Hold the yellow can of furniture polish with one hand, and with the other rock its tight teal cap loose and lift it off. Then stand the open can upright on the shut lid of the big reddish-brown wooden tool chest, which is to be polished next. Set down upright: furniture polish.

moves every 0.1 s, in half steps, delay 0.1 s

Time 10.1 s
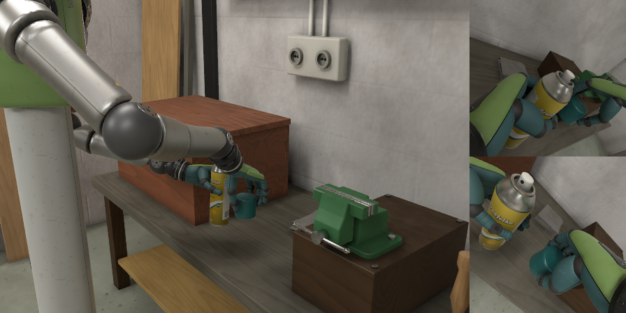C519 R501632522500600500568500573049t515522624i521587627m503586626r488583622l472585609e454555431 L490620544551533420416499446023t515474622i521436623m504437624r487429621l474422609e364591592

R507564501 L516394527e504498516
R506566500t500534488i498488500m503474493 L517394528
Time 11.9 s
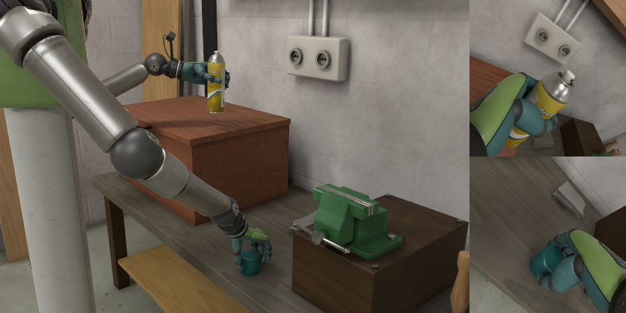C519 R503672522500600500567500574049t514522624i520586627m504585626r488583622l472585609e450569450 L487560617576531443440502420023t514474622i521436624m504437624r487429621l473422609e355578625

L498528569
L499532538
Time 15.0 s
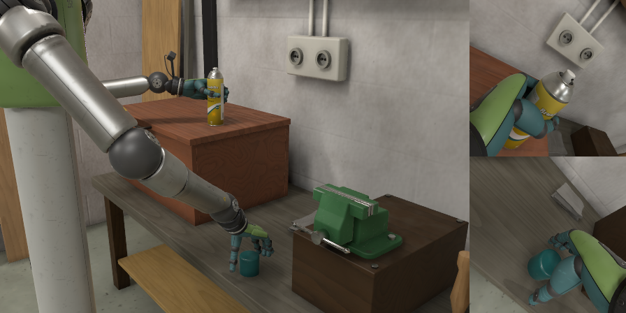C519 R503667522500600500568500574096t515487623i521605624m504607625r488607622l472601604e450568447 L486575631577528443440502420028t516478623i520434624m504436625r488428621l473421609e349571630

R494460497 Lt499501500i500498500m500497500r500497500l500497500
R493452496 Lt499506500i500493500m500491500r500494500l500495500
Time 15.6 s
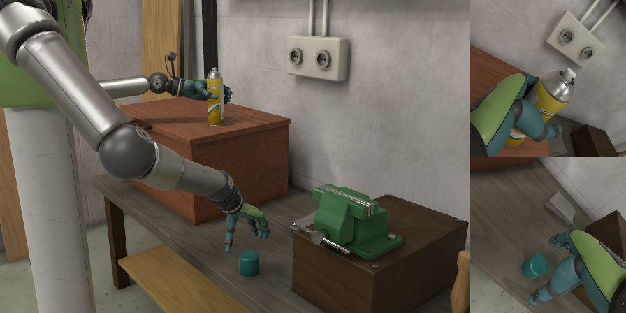C519 R499652521500600500568500574096t515487623i521605624m504607625r488607622l472601604e449564436 L486575631577528443440502420070t515497624i520411625m504413625r487409622l473405607e349571631

R483462491 L480498514t500515499i501484499m500481500r500485500l500491496
R483468494 L467498524i501489499m500487500l499493496
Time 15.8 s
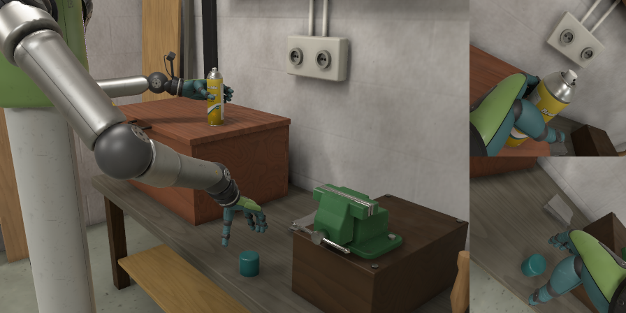C519 R497647520500600500568500574096t515487623i521605624m504607625r488607622l472601604e448563432 L484575633577528443440502420093t515508624i521400625m504400626r487399622l472399604e347569632

R486476494 L458494531i500494499
R489484494 L445488538
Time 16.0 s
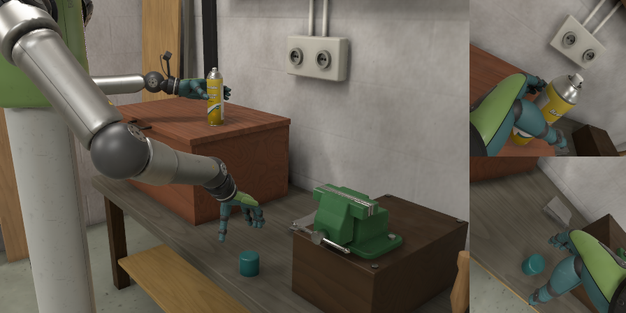C519 R495644519500600500568500574096t515487623i521605624m504607625r488607622l472601604e447562430 L477574637577528443440502420096t515512623i521394624m504394625r487394622l472398604e342562636

R493490496 L436480547
R496496499 L438472545
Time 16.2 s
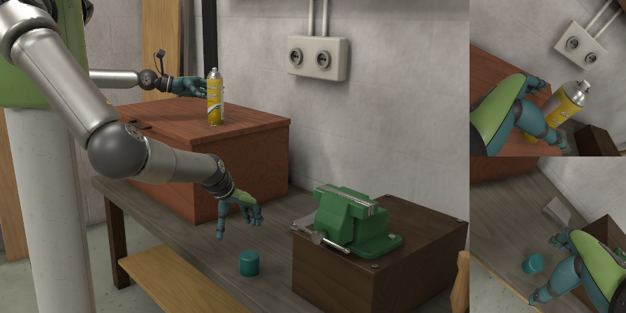C519 R495643519500600500568500574096t515487623i521605624m504607625r488607622l472601604e447561429 L472573641577528443440502420096t515512623i521395624m504394625r487394622l472398604e336550642

L449468537
L465474524
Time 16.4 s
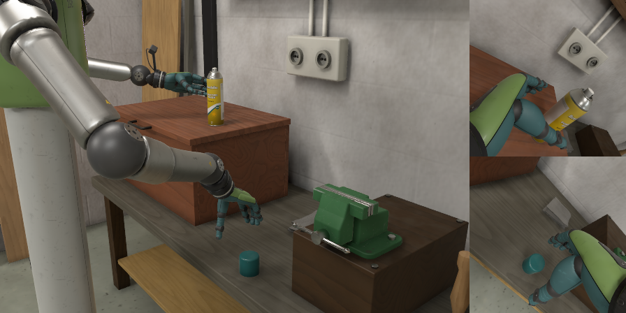C519 R495643519500600500568500574096t515487623i521605624m504607625r488607622l472602604e447561429 L465568646577528443440502420096t515512623i521395625m504394625r487394622l472398604e332537647

L477482517
hold
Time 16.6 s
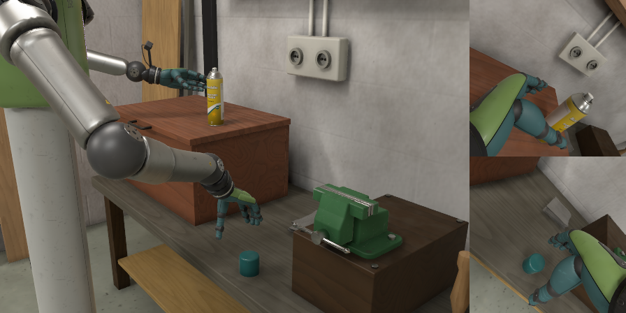C519 R495643519500600500568500574096t515487623i521605624m504607625r488607622l472602604e447561429 L463567648577528443440502420096t515512623i521395625m504394625r487394622l472398604e331531649

L499498501
hold
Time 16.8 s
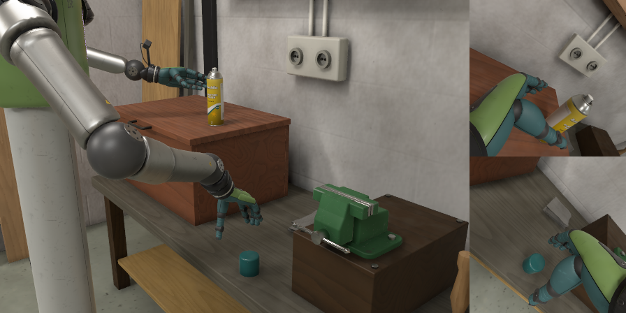C519 R495643519500600500568500574096t515487623i521605624m504607625r488607622l472602604e447561429 L463567648577528443440502420096t515512623i521395625m504394625r487394622l472398604e331530649

hold
hold
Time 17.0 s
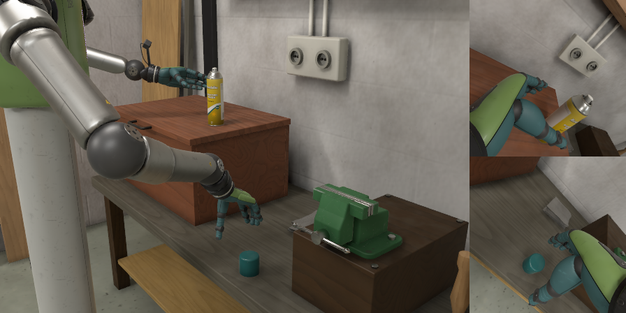C519 R495643519500600500567500574096t515487623i521605624m504607625r488607622l472602604e447561429 L463567648577528443440502420096t515512623i521395625m504394625r487394622l472398604e331530649

hold
hold
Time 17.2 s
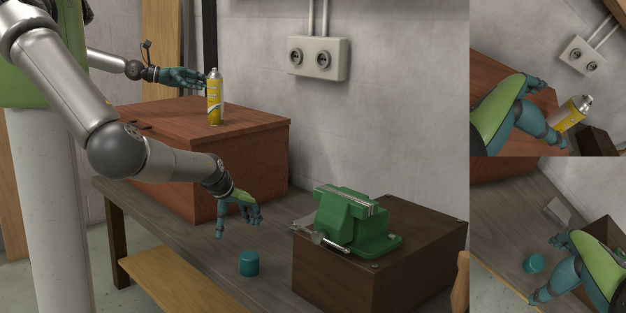C519 R495643519500600500567500574096t515487623i521605624m504607625r488607622l472602604e447561429 L463567648577528443440502420096t515512623i521395625m504394625r487394622l472398604e331530649

hold
hold
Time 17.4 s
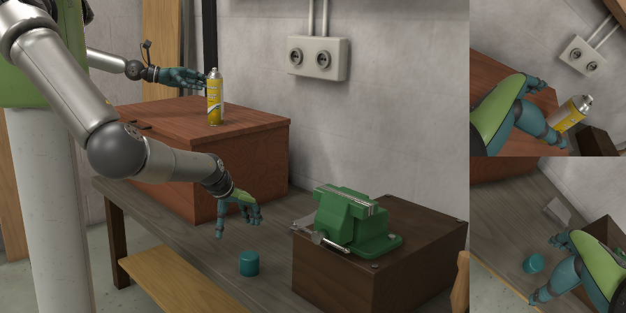C519 R495643519500600500567500574096t515487623i521605624m504607625r488607622l472602604e447561429 L463567648577528443440502420096t515512623i521395625m504394625r487394622l472398604e331530649

done
